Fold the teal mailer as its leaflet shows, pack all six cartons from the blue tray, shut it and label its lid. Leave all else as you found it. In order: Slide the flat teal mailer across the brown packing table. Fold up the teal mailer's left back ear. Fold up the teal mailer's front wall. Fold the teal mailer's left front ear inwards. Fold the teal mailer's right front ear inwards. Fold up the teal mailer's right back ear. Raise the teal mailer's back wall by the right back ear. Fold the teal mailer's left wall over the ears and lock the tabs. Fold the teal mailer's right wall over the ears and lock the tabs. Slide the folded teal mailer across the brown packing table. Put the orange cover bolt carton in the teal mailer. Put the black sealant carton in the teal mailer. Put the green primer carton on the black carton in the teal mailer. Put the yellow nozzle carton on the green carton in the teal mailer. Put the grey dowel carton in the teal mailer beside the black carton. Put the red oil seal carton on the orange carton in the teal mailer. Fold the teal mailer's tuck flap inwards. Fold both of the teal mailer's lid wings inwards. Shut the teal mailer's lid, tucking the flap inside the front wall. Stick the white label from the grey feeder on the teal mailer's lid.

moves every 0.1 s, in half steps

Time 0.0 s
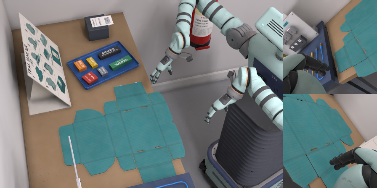C550 R533849573500600500417500445081t513490603i518589604m503590605e571793658 L583817495500600500583500555081t513510603i518411604m503410605e645776446

R503496502 L503498499
R503488502 L504490500e507482504
R505472503499500502500e501492503 L506474501499500502500e519448511
R507456504e501486505 L508454502e526424518
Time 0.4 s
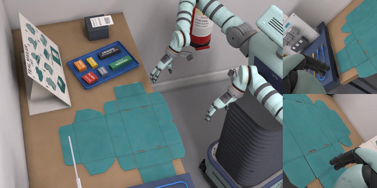C550 R533845573500600500417500445081t513490603i518589604m503590605e571790658 L583813495500600499583501555081t513510603i518411604m503410605e647771447

R507444504499500502500e499486506 L508444502e527418521
R505442503e496484502 L504444500e524424522
R502446501e496482500 L501446498e521432520
R499456497e497484498 L499456497e516444516
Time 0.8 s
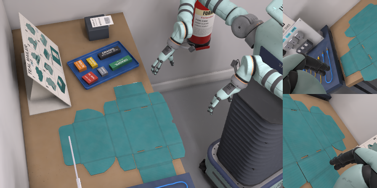C550 R534833574499600499417499445081t513490603i518589604m503590605e572785659 L584801495500600499583501555081t513510603i518411604m503410605e653753452

R499468497e497488498 L499468497e510458511
R501474498e498486496 L501474498e508460510
R502480501501500498500e498486496 L501480498e505462510
R502492501e496496495 L501494498e500480507
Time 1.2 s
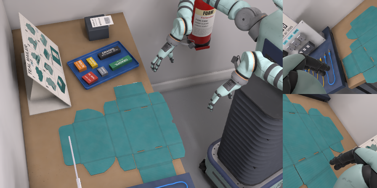C550 R533828574500600500417500445081t513490603i518589604m503590605e572781659 L583797495500600499583501555081t513510603i518411604m503410605e655743455

R503498499 Le497500501
hold
hold
hold
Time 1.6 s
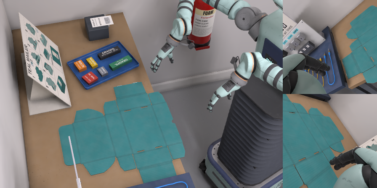C550 R533829573501600500417500445081t513490603i518589604m503590605e571781659 L583798495500600499583500555081t513510603i518411604m503410605e655743455

L506494501 B501499497
B507495486
L502496501501500498500 B515489469
L493500500501500498500 B522483453
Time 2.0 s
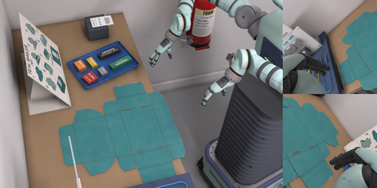C550 R530828582500600500413500450081t513490603i518589604m503590605e572781664 L575797501500600500587500550081t513510603i518411604m503410605e646743456

B527478443
R493502505500500500500 B529476439
B528478440
B524481448
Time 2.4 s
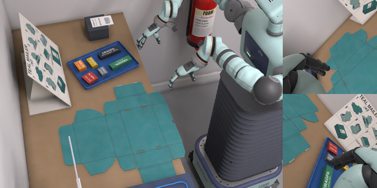C550 R517830611501600500406500467081t513490603i518589604m503590605e575781682 L546798523501600500594499533081t513510603i518411604m503410605e611743465

B518486462
B510493480
hold
hold
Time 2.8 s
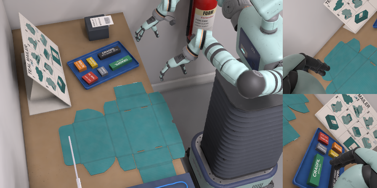C550 R516829620500600500404500472081t513490603i518589604m503590605e578780690 L540797529500600500596500528081t513510603i518411604m503410605e598742470

hold
hold
hold
hold
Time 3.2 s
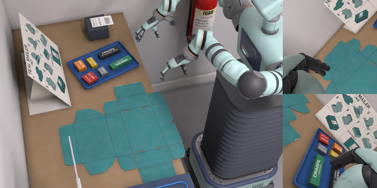C550 R515829620500600500404500471081t513490603i518589604m503590605e577781690 L540797530500600500596500528081t513510603i518411604m503410605e598743470

hold
hold
R482506465499498506500t500503501i500497501m500497500 L486520466499502506500t500497501i500503501m500503500
R457518432497494514500t500509501i500491501m500491500 L465546434495506511500t500492501i500509501m500509500
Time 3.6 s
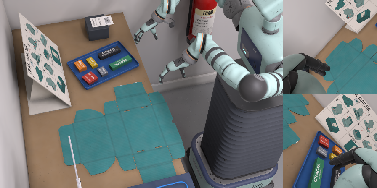C550 R513830615497600499405497470081t513491604i518587605m503588605e574785688 L538801525497600499596503527081t513509604i518413605m503412605e598745468

R444522418498492516500t500512501i500489501m500488500 L454556421495508511500t500488501i500511501m500512500
R444522418498492516500t500512500i500488500m500488500 L454556421495506513500t500488500i500512500m500512500
R448520419498494516500t500511500i500490500m500488500 L459554422495506513500t500489500i500510500m500512500
R452520420498494518500t500511500i500489500m500488500 L463552425497508514500t500489500i500511500m500512500
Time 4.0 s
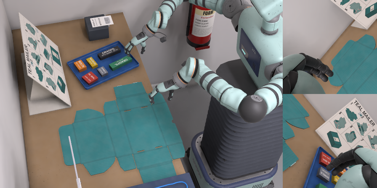C550 R499836597487599497407487465053t513506605i518572606m503572605e561801675 L527813508489599495597512522054t513494605i518428606m503428605e600758458

R452520420498492518500t500505500i500498500m500498500 L461552424496508516500t500495500i500503500m500502500
R450520420496492517500t501515498i500492499m500496499 L459552424494506515500t501485498i500508499m500504499
R447522421496494517500t500503500i500497500m500497500 L457554424495506513500t500497500i500503500m500503500
R447522421498494518500t500508499i500493499m500495499 L457554424495508513500t500493499i500506499m500505499
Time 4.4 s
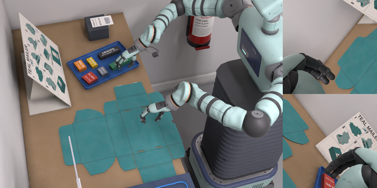C550 R487841580476597494411476461037t513516604i518565605m503567605e554812660 L517826491479598493596522516037t513484604i518435605m503433605e604770451

R447522421498492518500t500496500i500501500m500498500 L457554424494508515500t499503500i500499500m500502500
R449522422496492517500t500497500i500501500 L459554424496506516500i500499500e504544491
R449520422496492517500 L458554426497506514500
R450526426498494518500 L457552425495506513500
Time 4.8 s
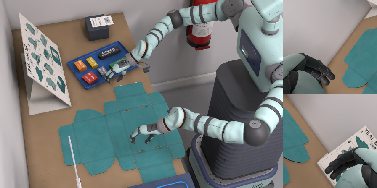C550 R475847562465593491417465457039t513514604i518565605m503565605e549818643 L507838474470595491595531510039t512486604i518435605m503435605e606779448

R464550446497496514500 L457552425494506515500
R481566469498496508500 L459558430494508515500
R495546488 L471572450497506512500
R500514498 L486578474
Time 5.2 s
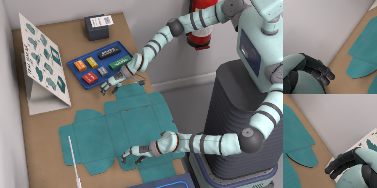C550 R471858556462592489419461455039t513513604i518565605m503566605e549822632 L499854460462592490592538505039t512486604i518435605m503435605e604792450

L496550491499500504500
R501496502500500502500 L500516500
hold
hold
hold
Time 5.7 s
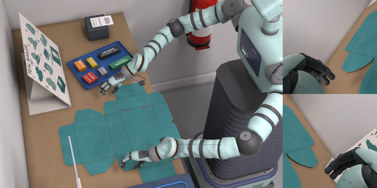C550 R471858556461591489420460455039t513513604i518565605m503566605e550823632 L498858460461591489592540504039t512486604i518435605m503435605e604798451

hold
L501494502
R503494503 L501492504
hold
L503494503
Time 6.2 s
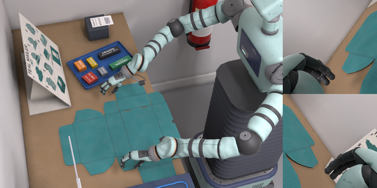C550 R471857556461591489420460455039t513513604i518565605m503566605e550823632 L498858460461591489592540505039t512486604i518435605m503435605e604798451

hold
hold
R501526502e502504492 L501526502
R501552502498500500500e508514485 L501552504
